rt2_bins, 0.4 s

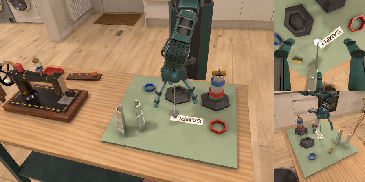R 498 -186 123, 0 1 -100, 100 1 0, 148, tips 0 -84 153, 72 42 153, -72 42 153. Base. Camera 1161 -284 713, -77 -5 -64, 3 99 -11

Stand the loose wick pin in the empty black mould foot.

0 125 128 127 135 129 163 49 128 139 128 117 122 128 139 122 128 128 128 128
